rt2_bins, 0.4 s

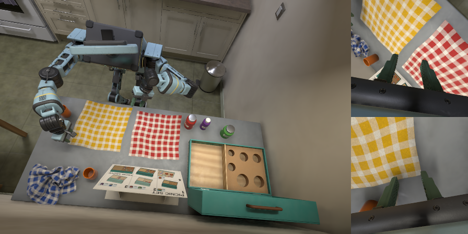R 695 -136 83, 0 0 -100, 100 -1 0, 45. L 475 219 210, 35 -35 -87, -37 80 -47, 46. Base. Camera 957 390 1111, -44 7 -90, -13 98 13

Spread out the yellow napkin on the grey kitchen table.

0 128 128 128 128 128 128 150 159 115 109 135 146 167 149 128 128 128
